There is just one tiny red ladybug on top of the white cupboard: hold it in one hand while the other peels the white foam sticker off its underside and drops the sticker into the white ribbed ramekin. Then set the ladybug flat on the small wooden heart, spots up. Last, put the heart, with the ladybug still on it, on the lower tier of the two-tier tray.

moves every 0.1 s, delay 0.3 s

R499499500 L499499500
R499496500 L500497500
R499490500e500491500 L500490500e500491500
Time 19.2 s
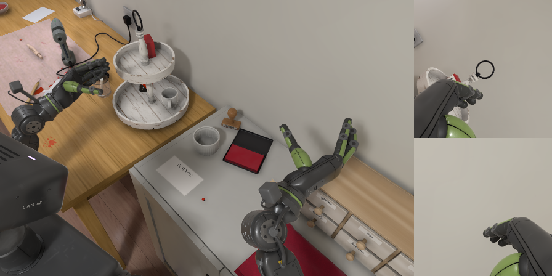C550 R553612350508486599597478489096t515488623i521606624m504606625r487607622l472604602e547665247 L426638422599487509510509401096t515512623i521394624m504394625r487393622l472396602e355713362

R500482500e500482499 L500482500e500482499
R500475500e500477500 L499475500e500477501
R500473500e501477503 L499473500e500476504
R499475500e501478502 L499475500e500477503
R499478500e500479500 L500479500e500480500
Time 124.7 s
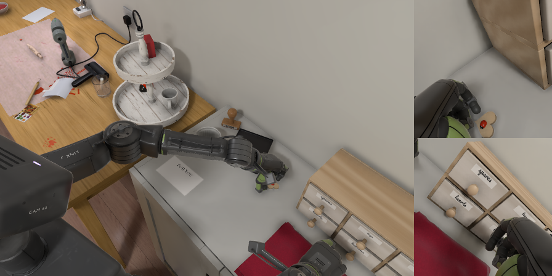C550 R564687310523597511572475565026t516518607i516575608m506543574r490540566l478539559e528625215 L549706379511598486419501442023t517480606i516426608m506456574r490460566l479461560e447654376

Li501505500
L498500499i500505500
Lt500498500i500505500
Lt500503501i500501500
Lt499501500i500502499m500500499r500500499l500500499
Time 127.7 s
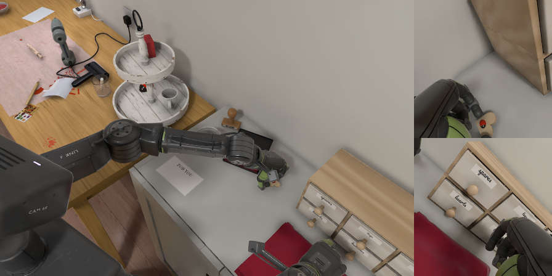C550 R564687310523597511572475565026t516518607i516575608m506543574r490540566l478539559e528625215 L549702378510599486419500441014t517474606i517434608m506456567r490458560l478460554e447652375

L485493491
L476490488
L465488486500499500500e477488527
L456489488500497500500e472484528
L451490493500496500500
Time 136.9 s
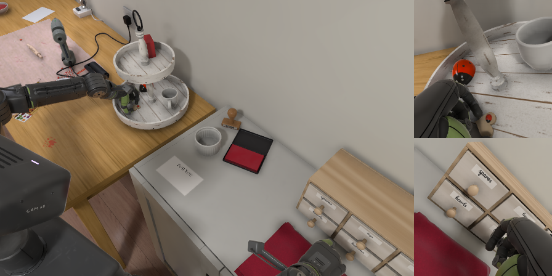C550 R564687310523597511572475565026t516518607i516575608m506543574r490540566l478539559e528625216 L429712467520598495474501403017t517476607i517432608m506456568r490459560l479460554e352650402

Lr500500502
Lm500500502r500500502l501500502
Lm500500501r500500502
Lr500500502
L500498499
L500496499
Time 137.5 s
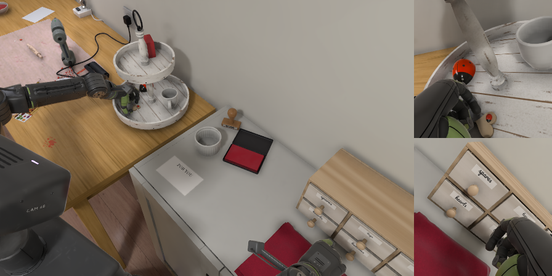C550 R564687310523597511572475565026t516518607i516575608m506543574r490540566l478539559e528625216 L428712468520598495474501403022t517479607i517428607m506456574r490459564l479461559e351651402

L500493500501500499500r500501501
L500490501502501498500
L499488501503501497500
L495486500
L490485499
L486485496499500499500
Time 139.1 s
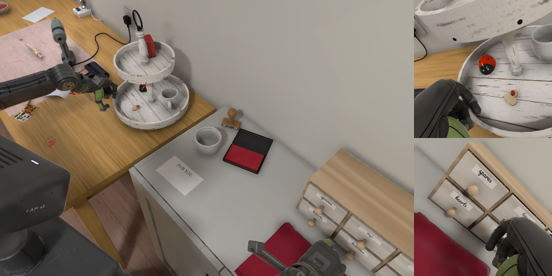C550 R564687310523597511572475565026t516518607i516575608m506543574r490540566l478539559e528625216 L410697457521598494473500404022t517479607i517428607m506456574r490460566l479461560e332647391

L479475474
L484479479499500501500
L489485485
L494491493
hold
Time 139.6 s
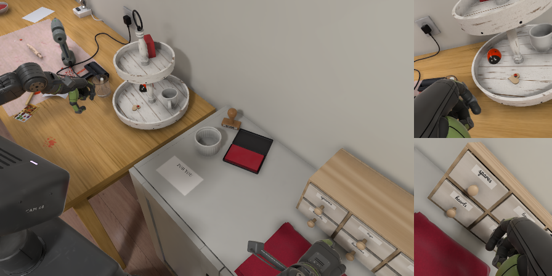C550 R564687310523597511572475565026t516518607i516575608m506543574r490540566l478539559e528625216 L397684442521598494472500404022t517479607i517428607m506456574r490460566l479461560e319647377

hold
hold
hold
hold
L501500501
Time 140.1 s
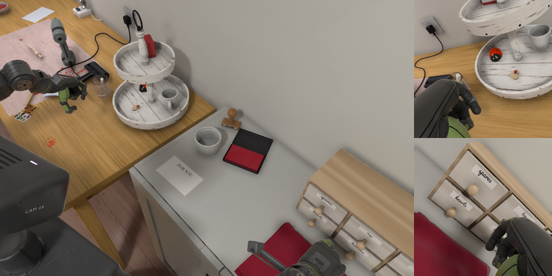C550 R564687310523597511572475565026t516518607i516575608m506543574r490540566l478539559e528625216 L394680437520598493472499404022t517479607i517428607m506456574r490460566l479461560e316648374

hold
hold
hold
hold
hold
hold
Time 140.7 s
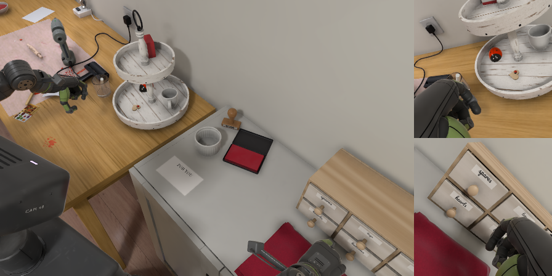C550 R564687310523597511572475565026t516518607i516575608m506543574r490540566l478539559e528625216 L394681438520598493472499404022t517479607i517428607m506456574r490460566l479461560e317648374

hold
hold
hold
hold
hold
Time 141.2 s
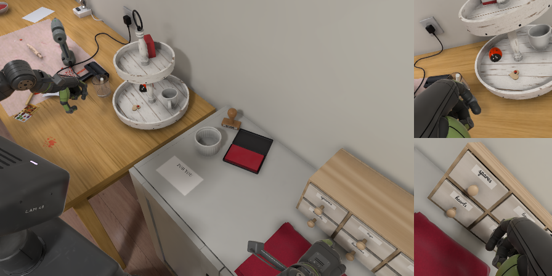C550 R564687310523597511572475565026t516518607i516575608m506543574r490540566l478539559e528625216 L394681438520598493472499404022t517479607i517428607m506456574r490460566l479461560e317648374

done
